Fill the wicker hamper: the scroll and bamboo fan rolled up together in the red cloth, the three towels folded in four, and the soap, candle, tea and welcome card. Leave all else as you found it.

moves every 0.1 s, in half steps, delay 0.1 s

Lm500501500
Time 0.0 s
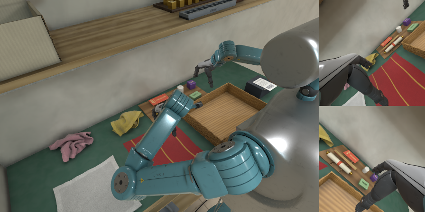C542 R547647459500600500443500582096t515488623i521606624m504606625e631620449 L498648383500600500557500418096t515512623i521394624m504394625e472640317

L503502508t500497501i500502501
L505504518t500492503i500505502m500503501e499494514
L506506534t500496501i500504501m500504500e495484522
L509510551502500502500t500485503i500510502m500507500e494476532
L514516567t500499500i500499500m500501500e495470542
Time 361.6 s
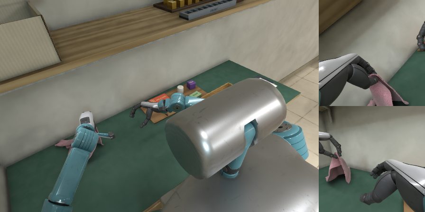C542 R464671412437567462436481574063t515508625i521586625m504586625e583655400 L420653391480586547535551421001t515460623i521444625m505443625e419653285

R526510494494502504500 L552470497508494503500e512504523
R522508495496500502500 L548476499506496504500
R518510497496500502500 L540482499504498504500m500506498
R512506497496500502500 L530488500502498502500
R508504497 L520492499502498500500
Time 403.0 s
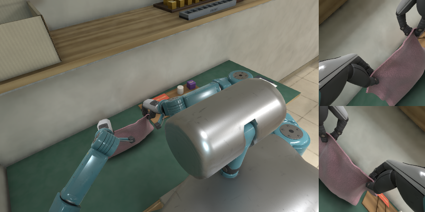C542 R478661407477595523434467567000t517543623i522557626m505554624e573620409 L438661380486594530539533414000t516463626i520447626m505452626e420653287

R525528460489500489500e500506500 L527528460486500495500
R525526458489500491500e500506500 L527526460486500495500
R527526458489500491500 L527526458486500493500
R527526458489500489500 L527524458486500493500
R527524458489500489500 L527522458486500493500
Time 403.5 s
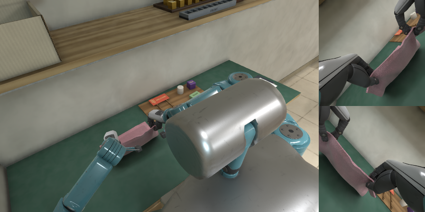C542 R487669395487598513431482570000t517543623i522557626m505554624e573623409 L447669367492598516541518411000t516463626i520447626m505452626e420656283

R527522456487500489500 L529524458486500493500
R527522458487500489500 L529522458486500493500
R526518462489500489500 L526518462486500495500
R522514467491500491500e494498498 L522514468488500495500
R517510477493500492500 L517512477490502497500
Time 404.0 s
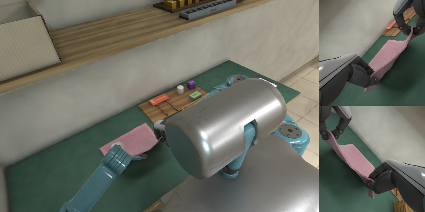C542 R493674384496600504430495571000t517543623i522557626m505554624e572625409 L454674357498600505542506409000t516463626i520447626m505452626e421658282

R511508483494500494500 L511508485494500496500
L506504494496500498500
L502500498
hold
hold
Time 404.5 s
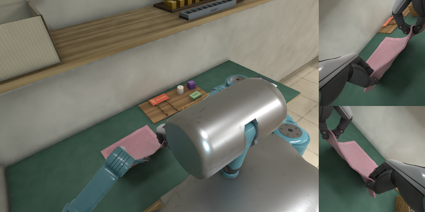C542 R496676381500600500430500571000t517543623i522557626m505554624e572625408 L456676353500600500542500409000t516463626i520447626m505452626e422659282

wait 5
R496500504498500498500 L496500504498500498500
R493500511496498496500 L492500507494498496500
R487500519493498492500 L487502513492498497500
R482502527491498491500 L483502517488498495500
R476504534487496489500 L479504523486498493500
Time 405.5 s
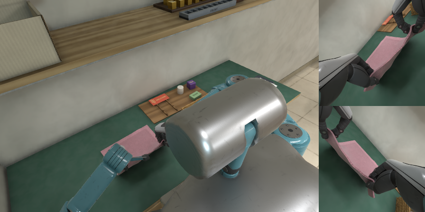C542 R494676383504600496429506571000t517543623i522557626m505554624e571624408 L454676355502600495542495410000t516463626i520448626m505452626e422658284

R472504538487496487500 L476504528483496491500
R473506540487498487500 L474506530484498493500e498482528
R473506540487498489500 L474506532484498493500e492472527
R473506540489498489500 L472506532486498493500e492468527
R473506540491500491500 L472506534488498493500e498476526
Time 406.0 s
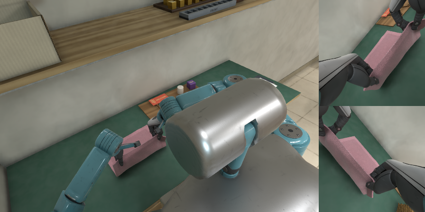C542 R487677393516598485429522567000t517543623i522557626m505554624e566623408 L448677362510597480543478413000t516463626i520448626m505452626e421652292

R470508538491500491500 L472508536488500495500
R470508538491500493500 L472508538490500495500
R472510538493500492500 L470508538490500495500
R472510538493500492500 L470510538490500495500
R472512538493500492500 L472512538490500495500
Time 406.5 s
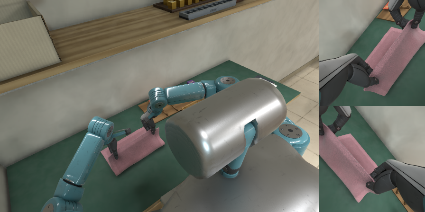C542 R480679402524594477431533565000t517543623i522557626m505554624e557624405 L441679371515594469542465416000t516463626i520448626m505452626e423648300

R472514536494500494500 L472514538490500497500
R474518536494500494500 L474518536490500497500
R474522534494500494500 L474522534490500495500
R476526532496500494500 L476526532490500495500
R478528530496500494500 L478528532492500497500
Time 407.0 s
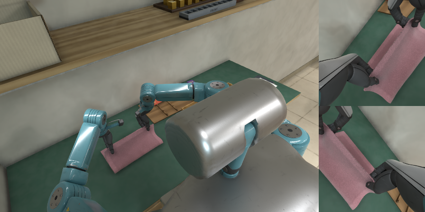C542 R473684411530591471434542562000t517543623i522557626m505554624e546627399 L434684380520589460540455420000t516464626i520448626m505452626e428645310

R484528525496502494500 L482528525492500497500
R487526519498502496500 L485526519494500496500
R491520513498500498500 L491522513496500498500
R495514508 L495514508498500500500
hold
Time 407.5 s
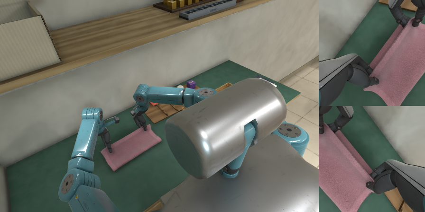C542 R469690416534588468436547561000t517543623i522557626m505554624e537629393 L430690385523586454538449423000t516464626i520448626m505452626e432643317

R498502502 L500502500
hold
hold
hold
R500500502 L498500502
R496502504502500500500 L496502504
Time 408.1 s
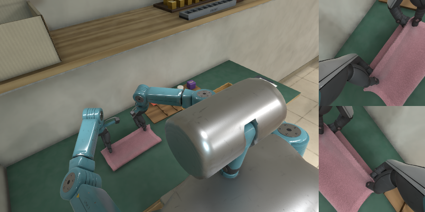C542 R469691417533589468436546561000t517543623i522557626m505554624e536629392 L430691385523586454538448423000t516464626i520448626m505452626e433643317

R495502508502500502500 L493502509502500500500
R493502511502500502500 L493502511
R493500509502500502500 L493502511502500502500
R494500506502500502500
R498500504502500502500 L498500502
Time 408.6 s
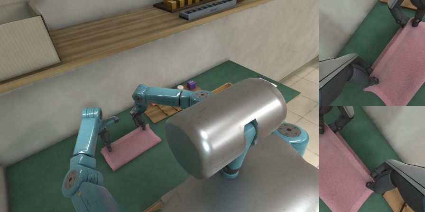C542 R467691419532589469435545561000t517543623i522557626m505554624e534629390 L428691388522586455539450423000t516464626i520448626m505452626e434642319

hold
hold
hold
hold
R500500502502500502500t500513495i498487495 L498498502t501476491i500513494m499506496
R498498504t499504498i498493497m499501500 L496498504502500500500t501484495i501508497m499502498
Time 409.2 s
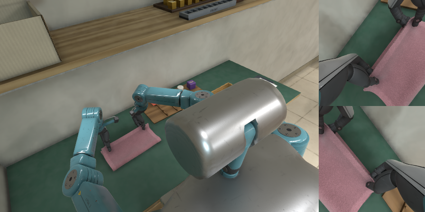C542 R467691419532590470435544562000t517543623i522557626m505554624e535629391 L428691388522587455539450423000t516464626i520448626m505452626e434642319

R496498504502500504500t498494501i499501499m499505501 L496498504504500502500t500497498i501497499m499492499
R496496504502500504500t498492502i500502500m499505502 L496498504t499496499i501500500m500495500
R496498504504500504500t499487502i500506500m500508502 L496498504t499502499i500494499m500490500
R496498504504500504500t500492501i500504500m500504501 L496498504502500502500t499501499i500498499m500494500
R496498504502500504500t500492500i500506500m500506500 L496498504t499507499i499492499m500492500
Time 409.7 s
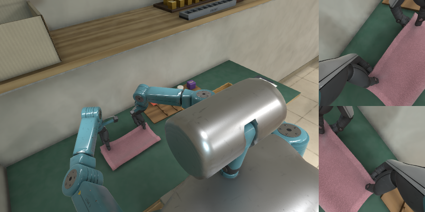C542 R466691420529592473433540563012t515533625i521561626m504561626e536629392 L427691389522588457539452422004t516463625i521444626m504444625e434641319

R498498504502500504500t500499500i500501500m500501500 L496498504502500502500t500502500i500498500m500499500
R498498504504500504500t500495500i500506500m500506500 L498496504t500507500i500494500m500495500
R498498504t500498500i500502500m500502500 L498498504504500500500t500503500i500497500m500498500
R496496504502500504500t500493500i500507500m500507500 L496498504t500508500i500492500m500492500
R496496502502500504500t500498500i500501500m500501500e504492506 L496498504502500502500t500502500i500498500m500498500
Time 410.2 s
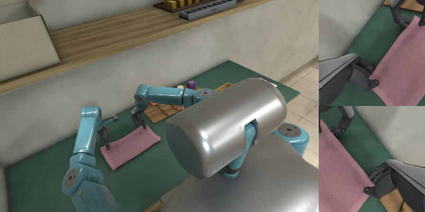C542 R466690422526593475432536564024t515527624i521566625m504566626e538629394 L426690390521589459540454421017t515469624i521437625m504437625e434641319

R496498504504500504500t500494500i500506500m500506500 L496496504502500502500t500507500i500494500m500493500
R498498506504500504500t500499500i500501500m500501500 L496498504502500502500t500502500i500498500m500498500
R498498504t500493500i500507500m500507500 L496498504502500502500t500508500i500493500m500493500
R496498504502500504500t500498500i500501500m500501500 L496498504t500502500i500498500m500498500
R496498502504500504500t500493500i500506500m500506500 L496498504504500502500t500507500i500493500m500493500
